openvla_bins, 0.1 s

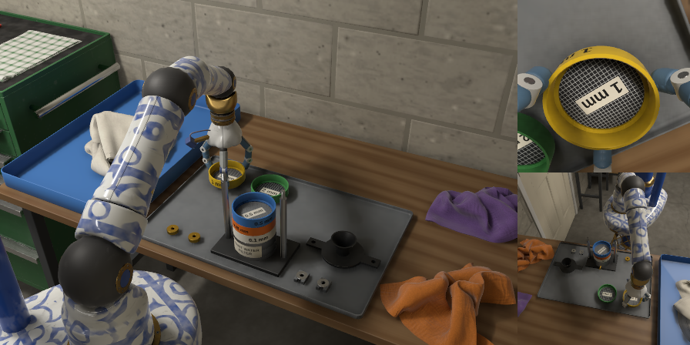R -81 -6 1517, 3 81 58, 3 -58 81, 88, tips 0 -55 147, 44 25 146, -44 24 146. Base. Camera 912, -3 -81 -58

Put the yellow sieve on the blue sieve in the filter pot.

128 117 117 128 127 127 130 128 128 128 128 128 128 128 128 128 128 128 128
